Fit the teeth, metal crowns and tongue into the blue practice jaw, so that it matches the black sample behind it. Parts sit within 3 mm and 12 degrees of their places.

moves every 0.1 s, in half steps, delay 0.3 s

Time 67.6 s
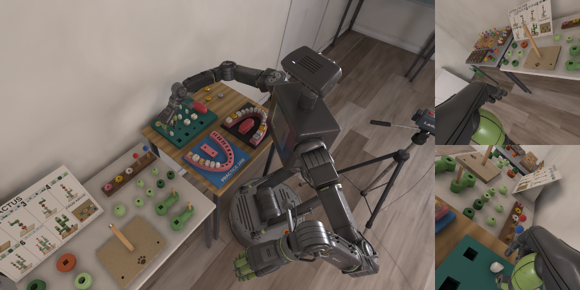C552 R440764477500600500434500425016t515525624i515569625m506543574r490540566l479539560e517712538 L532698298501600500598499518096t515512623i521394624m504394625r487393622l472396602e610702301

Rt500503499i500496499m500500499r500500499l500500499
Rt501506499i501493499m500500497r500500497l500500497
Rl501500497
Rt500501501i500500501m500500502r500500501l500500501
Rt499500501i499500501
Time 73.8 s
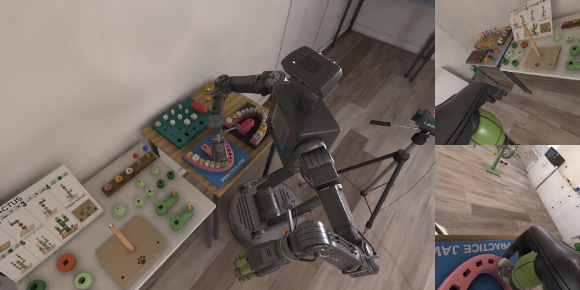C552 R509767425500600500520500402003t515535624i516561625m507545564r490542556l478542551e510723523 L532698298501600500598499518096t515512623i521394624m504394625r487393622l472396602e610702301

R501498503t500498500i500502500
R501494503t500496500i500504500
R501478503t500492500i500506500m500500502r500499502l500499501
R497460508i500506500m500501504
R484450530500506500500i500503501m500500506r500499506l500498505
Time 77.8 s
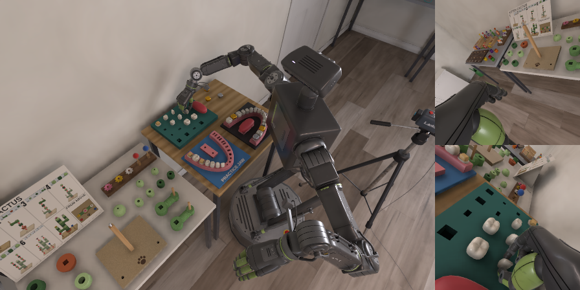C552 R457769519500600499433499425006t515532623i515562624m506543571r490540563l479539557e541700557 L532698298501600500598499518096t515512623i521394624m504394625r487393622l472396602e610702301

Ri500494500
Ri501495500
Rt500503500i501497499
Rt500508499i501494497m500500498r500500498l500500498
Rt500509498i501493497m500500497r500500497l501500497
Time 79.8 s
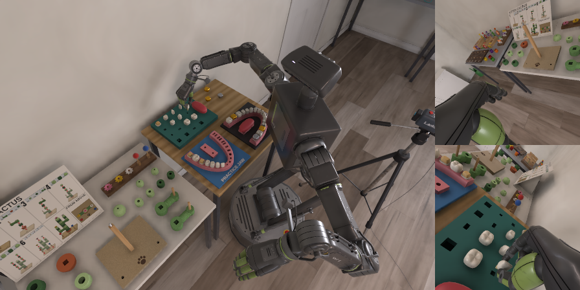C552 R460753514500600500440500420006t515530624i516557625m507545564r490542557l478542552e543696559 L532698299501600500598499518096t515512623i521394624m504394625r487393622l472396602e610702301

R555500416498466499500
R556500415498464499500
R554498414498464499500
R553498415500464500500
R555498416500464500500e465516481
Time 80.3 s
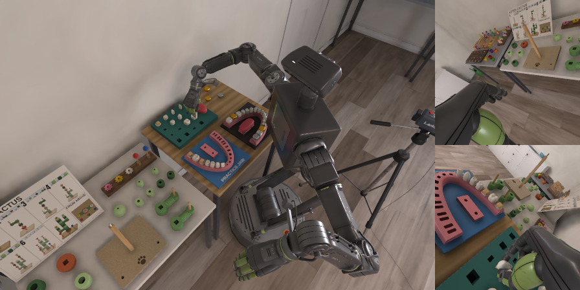C552 R475751492500600500470500405006t515531624i516557625m507545564r490542557l478542552e541698558 L532698298501600500598499518096t515512623i521394624m504394625r487393622l472396602e610702301

R555498416498464499500
R555498416498466499500
R555500416500466500500
R555500416500464500500
R555498416498464499500
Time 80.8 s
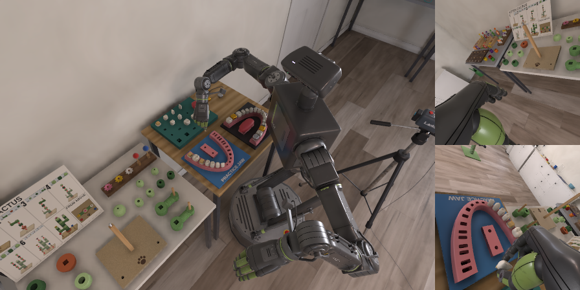C552 R489751469500600500503500400006t515531624i516557625m507545564r490542557l478542552e531704552 L532698298501600500598499518096t515512623i521394624m504394625r487393622l472396602e610702301

R554498418498464499500
R554498418500464500500
R555498416500464500500e440522425
R554502418498466499500e445518421
R548512426498472499500
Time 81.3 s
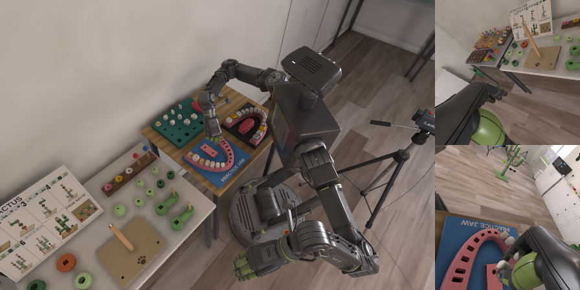C552 R503751446500600501536501407006t515531624i516557625m507545564r490542557l478542552e516712537 L532698298501600500598499518096t515512623i521394624m504394625r487393622l472396602e610702301

R541524441497480501500
R525534466497490501500
R511538491
R502524501500500500500
hold
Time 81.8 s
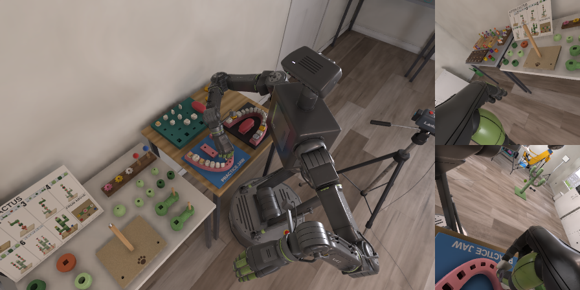C552 R514755428500600500556500417006t515531624i516557625m507545564r490542557l478542552e506717521 L532698298501600500598499518096t515512623i521394624m504394625r487393622l472396602e610702301

hold
R501498503
hold
R501502498507500505500
R502506494514500507500
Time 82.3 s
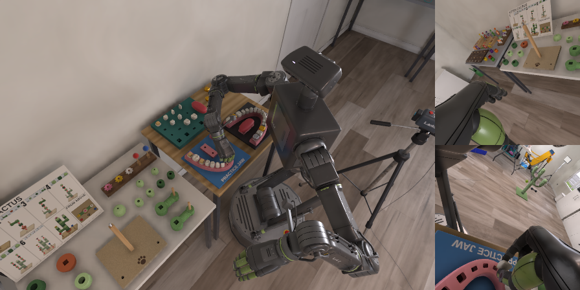C552 R515760428500600501556500417006t515531624i516557625m507545564r490542557l478542552e507720519 L532698298501600500598499518096t515512623i521394624m504394625r487393622l472396602e610702301

R502508494513502506500
R504510498
R502510501
R502510504
R502510504
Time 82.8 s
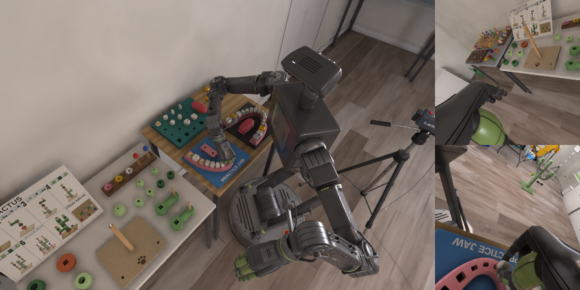C552 R515761427497600508555509417006t515531624i516557625m507545564r490542557l478542552e504719516 L532698298501600500598499518096t515512623i521394624m504394625r487393622l472396602e610702301

R502510501
R502510501
R502510501
R501510503
R501508503
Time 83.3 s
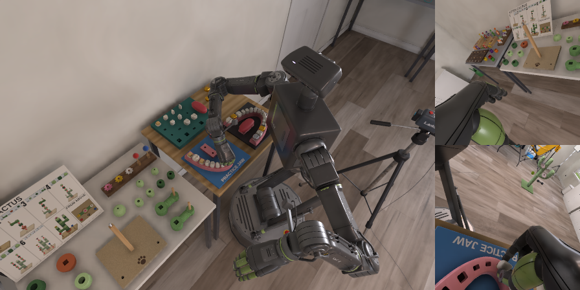C552 R515765427497600508555509417006t515531624i516557625m507545564r490542557l478542552e505721516 L532698298501600500598499518096t515512623i521394624m504394625r487393622l472396602e610702301

R502506501
R502504501
hold
R501502503
hold
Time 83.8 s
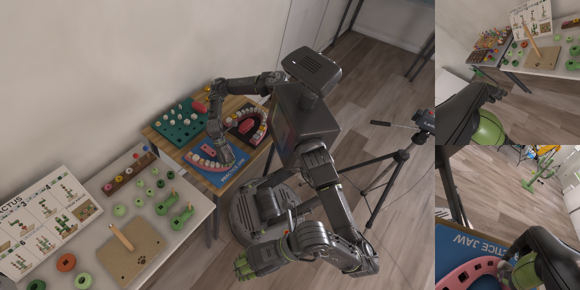C552 R515767427497600508555509417006t515531624i516557625m507545564r490542557l478542552e506722516 L532698298501600500598499518096t515512623i521394624m504394625r487393622l472396602e610702301

hold
R501500503t501505499i501496499
Rt500501500i500499500
R501498503t500499500i500501500
R501494503t500496500i499503500
R501478503t500495500i499507500m500500501
R497458505t500493500i499510500m500498504r500499504l501498503
R479450527500506500500t500498500m500498505l500499503
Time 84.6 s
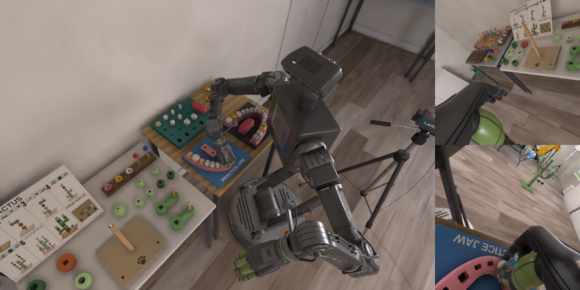C552 R515767427497600508555509417007t515529625i516558625m507545564r490542557l478542552e506722516 L532698298501600500598499518096t515512623i521394624m504394625r487393622l472396602e610702301

R457454553500516500500i500504500m500498505l501497504
R440470573498526499500m500499504r500498504l500499504
R431488584498532499500m500500502l500499504
R427498586498536499500m500500502r500499503
R427500586497536501500m500500502r500500502l501500502
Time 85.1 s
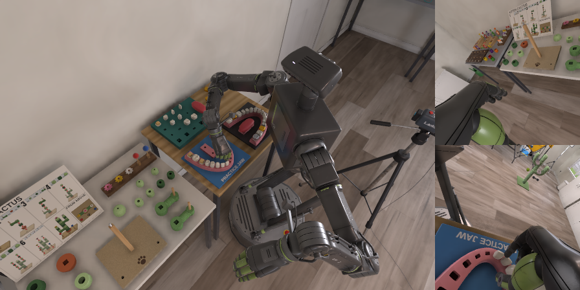C552 R507756436498600508546508412016t515525624i515568625m507542570r490541561l479539556e508715525 L532698298501600500598499518096t515512623i521394624m504394625r487393622l472396602e610702301

R427500586497536501500l501500501e546472560
R428498584497536501500m499501502r500501502
R427498586497538501500
R427500586497536501500
R427500586500536500500m500501501
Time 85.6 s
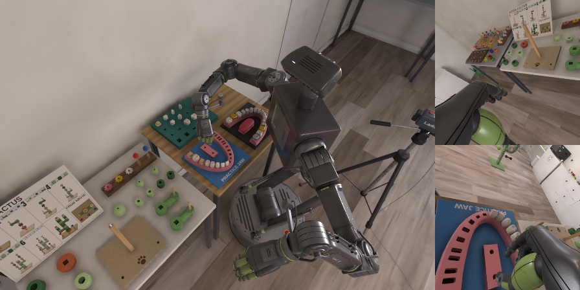C552 R489756457500600506517505402015t515525624i515568625m507542572r490540565l479539559e518710540 L532698298501600500598499518096t515512623i521394624m504394625r487393622l472396602e610702301

R427500586499536502500
R427500586499538502500
R427500586499538502500
R427498586499536502500
R427498586499536502500
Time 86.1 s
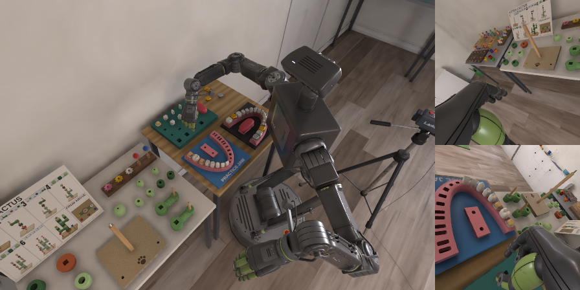C552 R467756482502600503480503402016t515525624i515568625m506543574r490540566l479539559e528706549 L532698298501600500598499518096t515512623i521394624m504394625r487393622l472396602e610702301

R427498586499538502500e496492499
R428500584498536503500e489494495
R429502582498534503500
R436506575499532502500
R453514555502520501500
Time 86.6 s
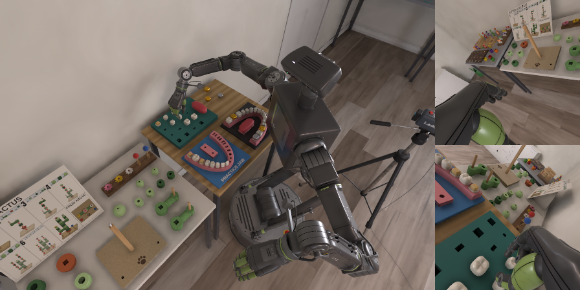C552 R449756503502600501450502413016t515525624i515568625m506543574r490540566l479539559e528705550 L532698298501600500598499518096t515512623i521394624m504394625r487393622l472396602e610702301

R470520533502510501500
R487514515
hold
hold
hold
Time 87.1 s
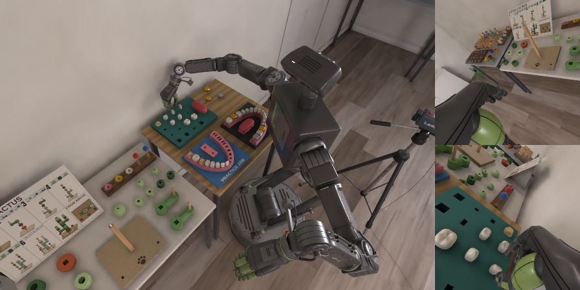C552 R436760518501600500434500425016t515525624i515568625m506543574r490540566l479539559e524706546 L532698298501600500598499518096t515512623i521394624m504394625r487393622l472396602e610702301

R507516500499500502500t500501500i500499500
R509534501499502502500t500506499i500495499m500500499r500500499l500500499
R507540500t500501500i500499500m500500501r500499500l500500501
R503534499t500505499i500496499m500500499r500500499l500500499
R500520500t500498500i500501500m500500501r500500501l500500501
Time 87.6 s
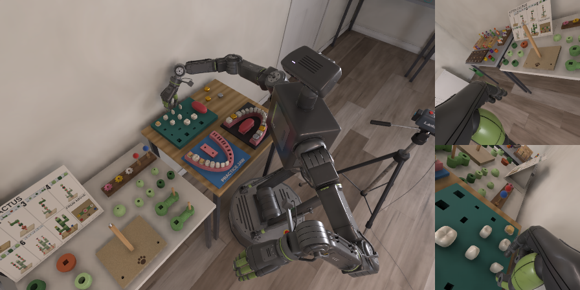C552 R437763518500600500434500425015t515526624i515568625m506543574r490540566l479539559e524707546 L532698298501600500598499518096t515512623i521394624m504394625r487393622l472396602e610702301

hold
hold
hold
Rt500504500i499497500
hold
Ri500496500
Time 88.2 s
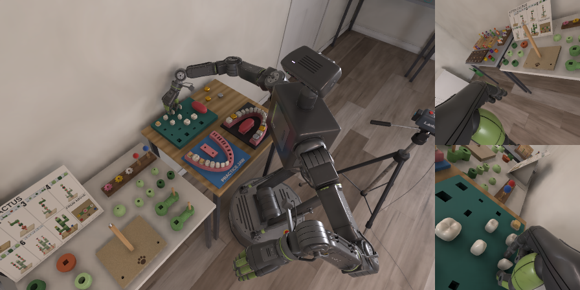C552 R437769518500600500434500425014t515527624i516567625m506543574r490540567l478539560e524710545 L532698298501600500598499518096t515512623i521394624m504394625r487393622l472396602e610702301

Rt500504500i500496500
Ri500496500
Rt500503500i500496500
Rt500503500i501496500
Rt500502499i500497499r500500499l500500499
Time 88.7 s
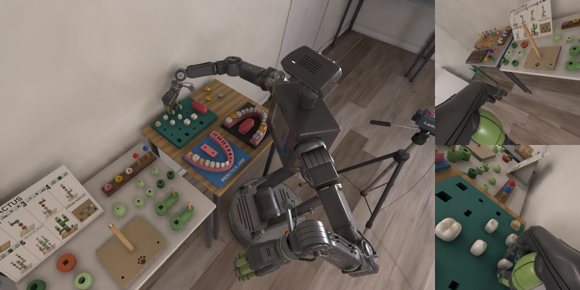C552 R437769518500600500434500425006t515532624i515562625m506543574r490540567l478539560e524710545 L532698298501600500598499518096t515512623i521394624m504394625r487393622l472396602e610702301

Rt501507498i501494498m500500497r500500497l501500497
Ri501494498
Rt501508498i501493498m500500497r500500497l501501497
Rm500500497r500500497l501500497
Rm500500497r500500497
Rm500500497r500500497l500500498
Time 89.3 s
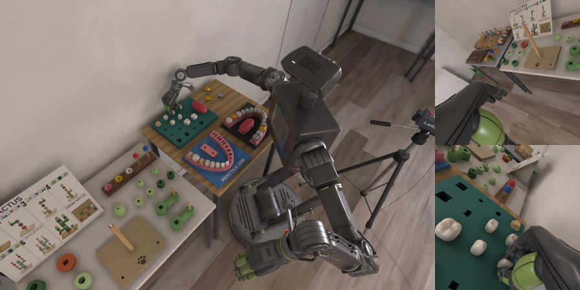C552 R437769518500600500434500425004t515533624i516560625m506544572r490540564l479539558e524710545 L532698298501600500598499518096t515512623i521394624m504394625r487393622l472396602e610702301

Rm500500497r500500497l500500498
R503494499
R503476499m500500497r500501498l500501498
R503452499500498500500
R511430491500492500500
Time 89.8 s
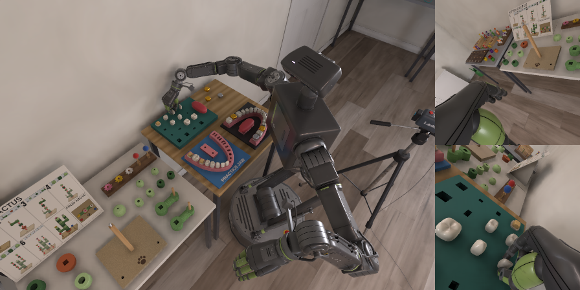C552 R437769518500600500434500425004t515533624i516560625m506544568r490540559l479539554e524710546 L532698298501600500598499518096t515512623i521394624m504394625r487393622l472396602e610702301

R522420479500482500500m500501498r499501499l500501499
R543438459500470500500e510474514
R559464441500460500500
R568486433500456500500r500501499
R569496431500456500500
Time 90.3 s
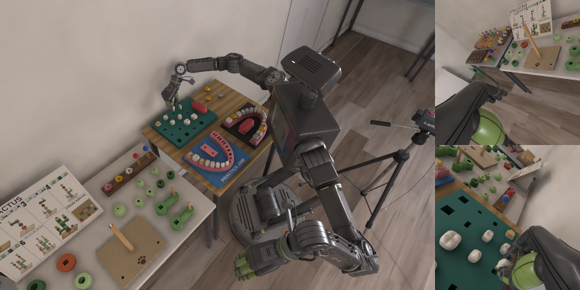C552 R439756515500600500439500421004t515533624i516560625m507544565r490541558l479540552e525706548 L532698298501600500598499518096t515512623i521394624m504394625r487393622l472396602e610702301

R569500431500456500500
R569498431498456499500
R570498429498456499500
R570500429500456500500
R569500428500456500500
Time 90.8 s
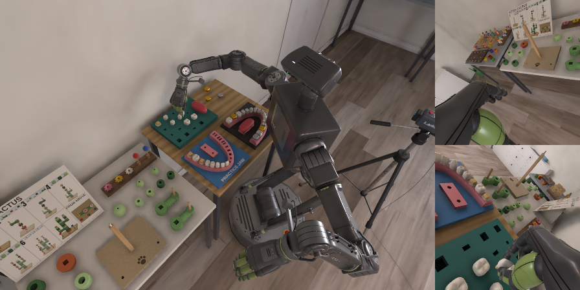C552 R458751496499600500478500403004t515533624i516560625m507545564r490542557l478541552e528704550 L532698298501600500598499518096t515512623i521394624m504394625r487393622l472396602e610702301

R567498430499456497500e481506485
R569498431499456497500
R569498431500456500500
R568500433500456500500
R568498433500456500500
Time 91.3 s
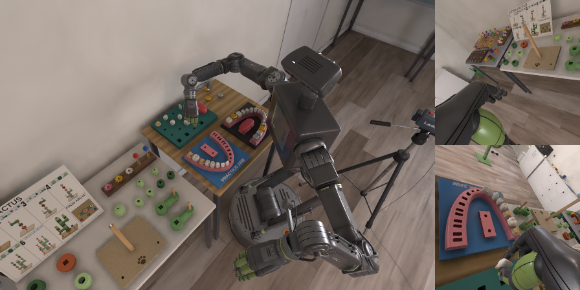C552 R474751478500600500514500401004t515533624i516560625m507545564r490542557l478541552e526706548 L532698298501600500598499518096t515512623i521394624m504394625r487393622l472396602e610702301

R569500431500456500500
R569500431498458499500
R566498431498458499500e457512449
R568498433500456500500e454512440
R568498433500456500500
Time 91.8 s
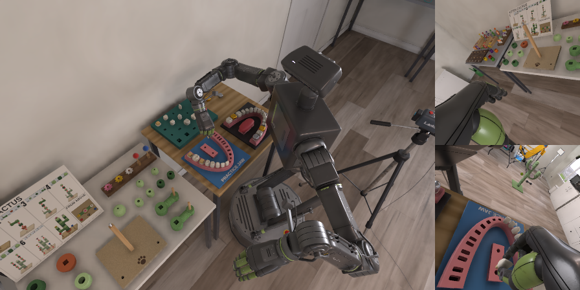C552 R492752459499600501553501415004t515534624i516560625m507545564r490542557l478541552e517710539 L532698298501600500598499518096t515512623i521394624m504394625r487393622l472396602e610702301

R568502433498458499500
R563512436498464499500
R557522445500472500500
R537534467500484500500
R514540490
